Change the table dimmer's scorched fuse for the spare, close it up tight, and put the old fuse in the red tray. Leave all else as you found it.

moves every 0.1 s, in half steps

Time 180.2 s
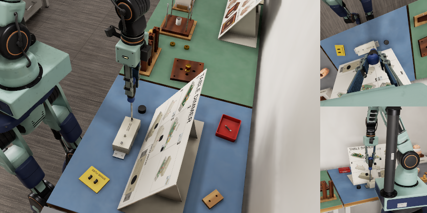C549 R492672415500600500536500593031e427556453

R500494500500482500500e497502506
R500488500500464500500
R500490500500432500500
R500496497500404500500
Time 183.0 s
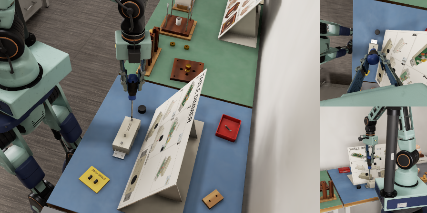C549 R492670415500600500597500523031e421550426

R499500499500390500500e501500501
R500500500500396500500
R500500500500430500500
R500500497500468500500
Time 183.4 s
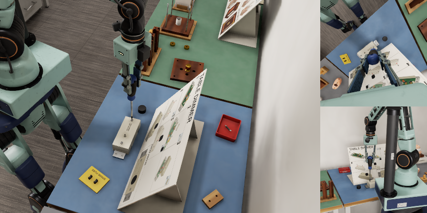C549 R492670415500600500559500581031e422550426

R500500500500484500500
R500498500500486500500
R500498500500488500500
R500500500500488500500
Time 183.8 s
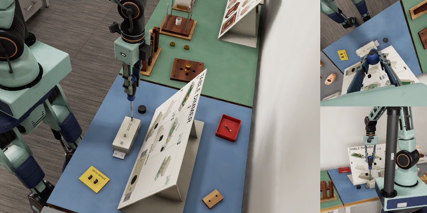C549 R492670415500600500549500587031e421549426

R500500500500488500500
R500500500500488500500
R500500500500486500500
R500500500500486500500
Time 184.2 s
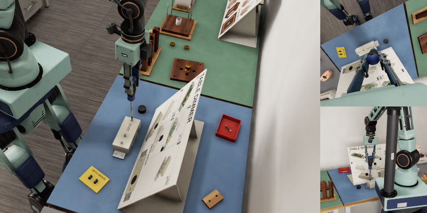C549 R492670415500600500540500591031e422549426

R500500500500488500500
R500498500500488500500
R500498500500486500500
R500500500500486500500
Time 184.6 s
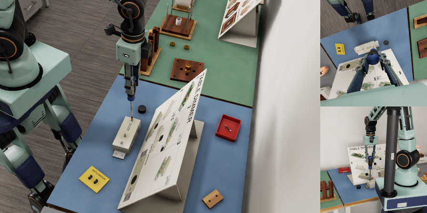C549 R492670415500600500531500595031e421549425

R499502499501488501500e501500487
R497502500501488501500e499500475
R501498499500488500500e495500473
hold
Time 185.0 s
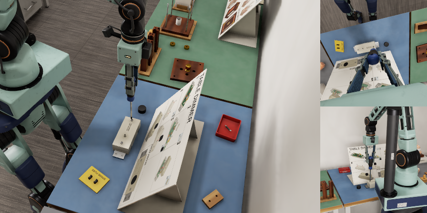C549 R492670415499600500522500598031e421550421

R501498501501498499500
hold
hold
R499500499
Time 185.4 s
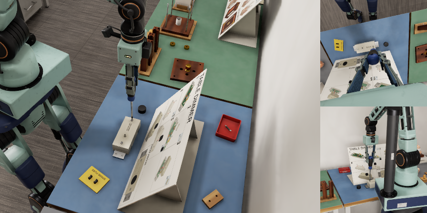C549 R492670415500600500521500598031e421550421

R500504497500504500500
R500508497500516500500
R500512500499536501500
R501510501499568501500
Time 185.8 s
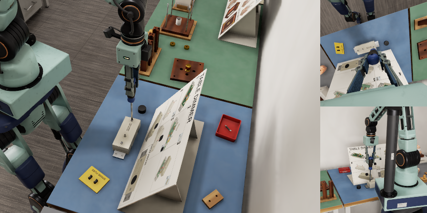C549 R492672414500600500534500594031e422550421

R500506500500596500500
R500506500500608500500
R500506500500610500500
R501506499499612501500
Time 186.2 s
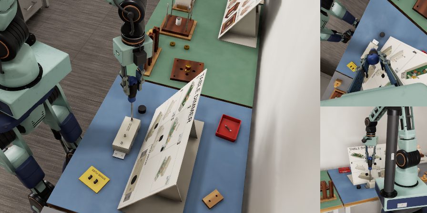C549 R492672414500600500590500544031e422550421

R501506499499612501500
R500506500500610500500
R499506499499612499500
R500504500500612500500
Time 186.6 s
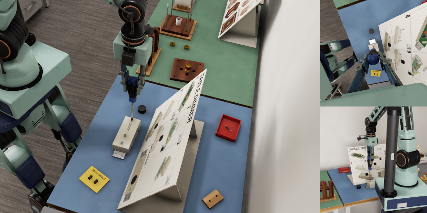C549 R492672414500600500593500462031e422550422

R501504499500610500500
R501504499499610501500
R499504499500612500500
R499504499499610499500
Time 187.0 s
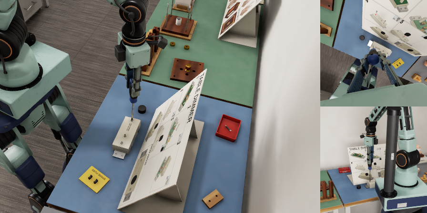C549 R493672414500600500534500406031e423550423

R499504499499610499500
R499504499500612500500
R499504499500610500500
R497504500500610500500
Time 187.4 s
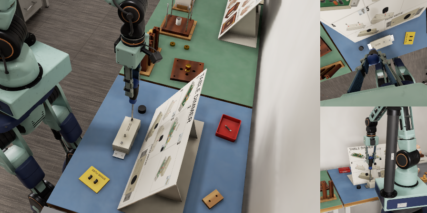C549 R492672414500600500453500412031e423550424

R499504501497612500500
R499504501499610501500
R499504499500610500500
R497504500500610500500
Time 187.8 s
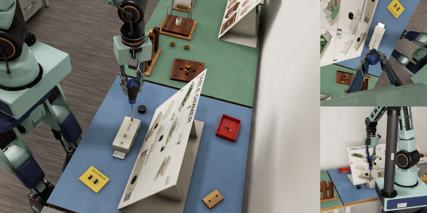C549 R492672414500600500403500476031e422550425

R499504501497610500500
R500504503497612500500
R499504501500612500500
R500504500500612500500
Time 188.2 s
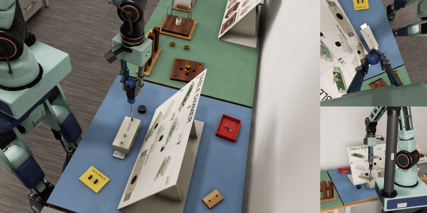C549 R492672414500600500417500556031e422550426

R499504501500612500500
R500504503497610500500
R500504503497604500500
R500504500500574500500
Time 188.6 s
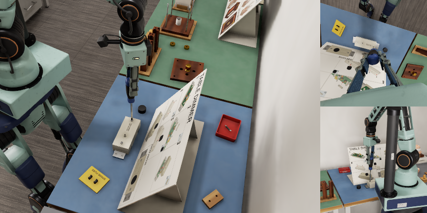C549 R492672415500600500484500599031e423550427

R499504499500540500500
R500504500500526500500e505500513
R500506500499524501500e508502529
R499504501499522501500e509506546
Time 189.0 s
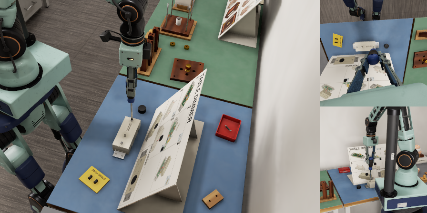C549 R492672414500600500510500600031e423550429

R499504501499522501500e508508553
R499504501499522501500e510510555
R500504500499522501500e512512555
R500504500499522501500e512514555
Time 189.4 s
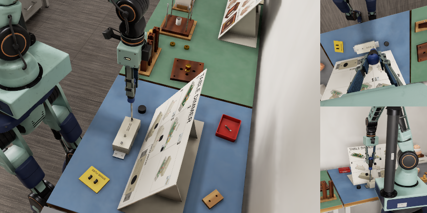C549 R492672414500600501526499596031e425552440

R500504500497520500500e511514550
hold
R500502500
R500502500500500500500
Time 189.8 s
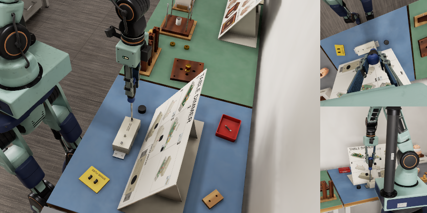C549 R492672415500600500535500594031e426554446

hold
R500500500500496500500e502504510
R500494500500482500500e499504516
R500488500499462501500e495504517
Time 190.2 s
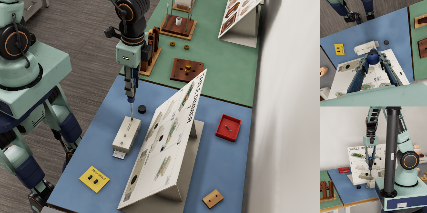C549 R492671414500600501530500596031e426554447

R499490501499430501500e491496495
R499496499500402500500e489488468
R500500497501392499500
R499500499503392500500
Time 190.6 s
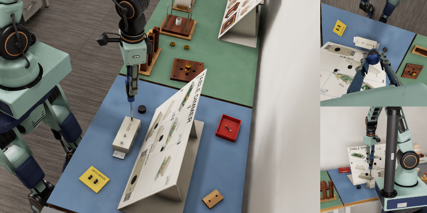C549 R492670414500600500465500594031e424552442

R500498500501390501500
R501498499500390500500
R501500499500390500500
R499500499500392500500
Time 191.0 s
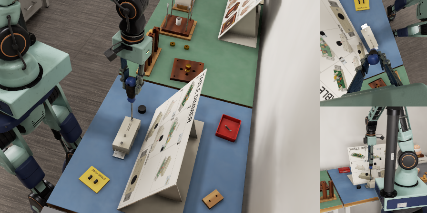C549 R492670414500600500407500536031e423551436

R500500500501390501500
R501500499501390501500
R501500499501390501500
R501498499501390499500
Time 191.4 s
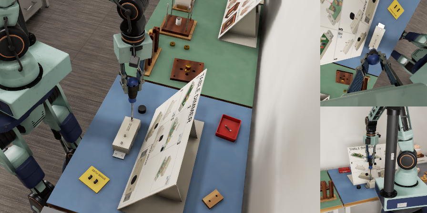C549 R492670414499600500411499455031e423550432

R500498500501390499500
R500500500500390500500
R503500500500392500500
R503500500500390500500
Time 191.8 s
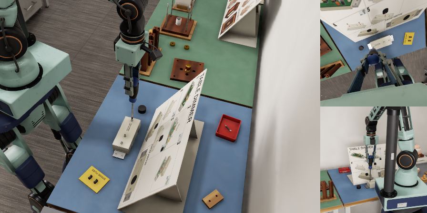C549 R492670414500600500473500404031e422550429

R500500500500390500500e503500500
R500500500500390500500
R501500501500388500500
R501500501500388500500
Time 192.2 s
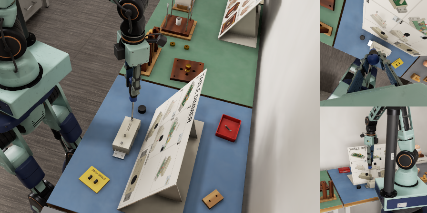C549 R492670414500600500554500416031e422550428

R501498501500390500500
R500498503500390500500
R499500501500390500500
R499500501500392500500
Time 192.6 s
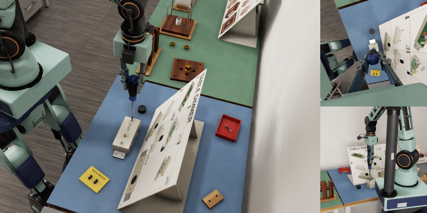C549 R493670414500600500599500484031e422550427

R499500501501390501500
R500500500501388501500
R500500500500390500500
R497500500500400500500
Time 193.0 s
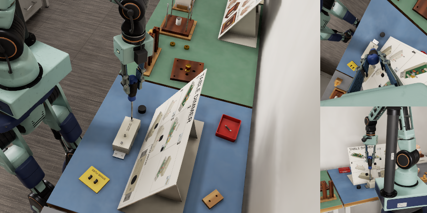C549 R493670414500600500578500562031e422550425

R497500500500434500500
R500500500500470500500
R500500500500484500500
R500498500500486500500
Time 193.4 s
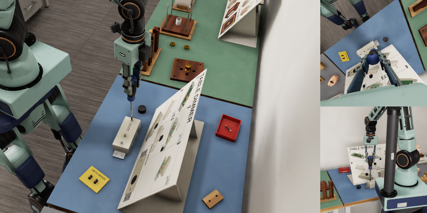C549 R492670414500600500553501585031e422550425

R500498500500488500500
R500500500500488500500
R500500500500486500500
R500500500500486500500
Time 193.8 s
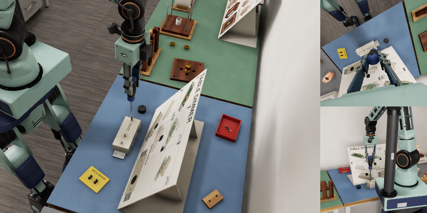C549 R492670414500600500544501590031e422549425

R500500500500488500500e499500507
R500500500500488500500
R500500500500486500500
R499498499500486500500
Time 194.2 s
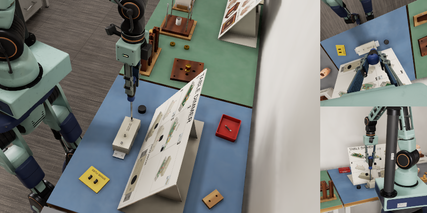C549 R492670414500600499535501594031e422550425

R500498500500488500500
R500500500500488500500
R500502500501488501500e501500482
R499502501501486501500e497500468
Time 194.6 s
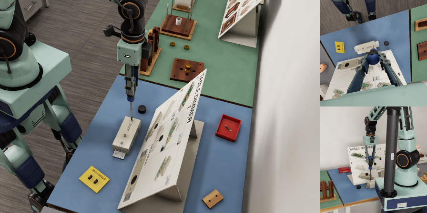C549 R492670415499600500526500597031e422550424

R501498499501490499500
R500496500501496499500
hold
R500500500
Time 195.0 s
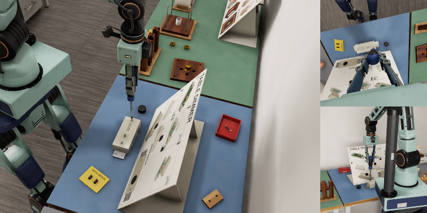C549 R492670414500600500521500598031e421550421

hold
hold
R501500499
R501504499500502500500e504500493
R501510499500516500500e508502491
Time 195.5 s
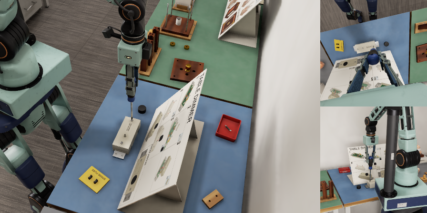C549 R492671414500600500524500597031e421550421

R501514499500536500500
R501510501500566500500
R500506500499594501500
R500506500499608501500
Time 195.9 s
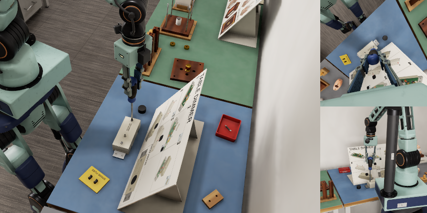C549 R493672414500600500572500570031e423550420

R500506500500612500500
R500506500500612500500
R500506500500612500500
R500506500500612500500
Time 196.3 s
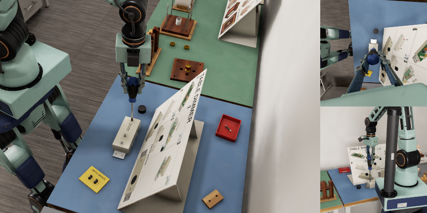C549 R493672414500600500600500493031e423550421

R500506500500610500500
R500506500500610500500
R500506500499610499500
R500506500499610499500
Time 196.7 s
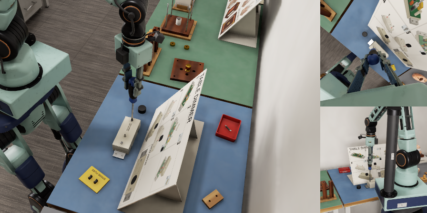C549 R492672414499600500562500421031e423550422

R499506499499610499500
R499506499500612500500
R499506499499610499500
R500506500499612499500
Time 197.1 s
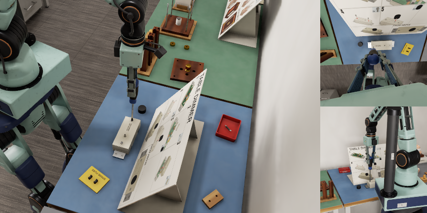C549 R492672414500600500483500401031e423550423

R500506500499612499500
R500506500499612499500
R500504500499610499500
R500504500499612499500
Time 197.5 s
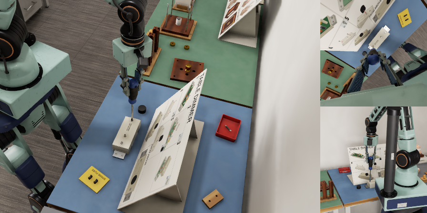C549 R492672414500600500415500447031e423550424

R500504500499612499500
R500504500499612499500
R500504500497610500500
R500504500499610501500
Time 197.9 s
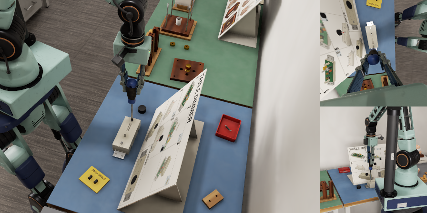C549 R492672414500600500404500528031e423550425

R500504500499612499500
R499504501499612499500
R500504500497610500500e505502515
R501504501499612501500
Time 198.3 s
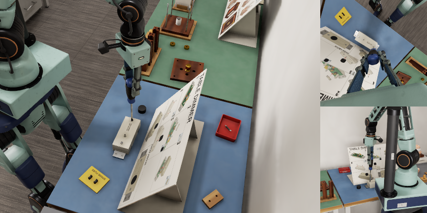C549 R492672414500600500456500590031e423550426

R500504500499604501500
R500504500500574500500
R499504499500542500500
R499504501500526500500
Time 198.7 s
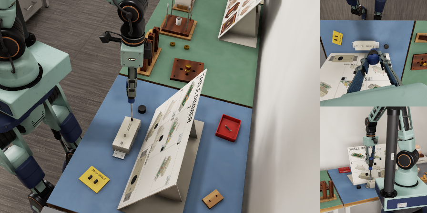C549 R492672414500600500504500600031e423550428

R499506501499522501500e505502524
R499506501499522501500e509506546
R499504501499522501500e510508555
R499504501499522501500e510510555
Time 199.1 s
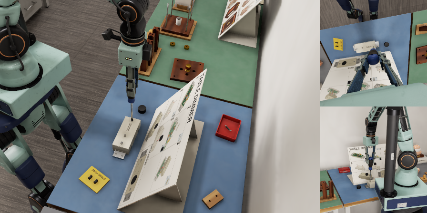C549 R492672414500600500520500598031e424551435

R500504500499522501500e512512555
R499504501499522501500e514516556
R500504500499520501500e511514550
hold
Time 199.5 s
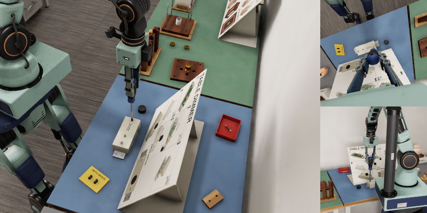C549 R492672414500600500535500594031e426554445

hold
R500504500500500500500
hold
R499500501500496500500e499502510
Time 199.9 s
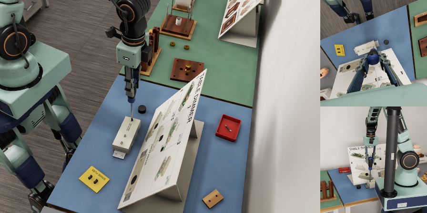C549 R492672414500600500535500594031e426554446

R499494501500480500500e496504516
R499488501500458500500e496502516
R500490500500426500500e493496493
R501496499500400500500
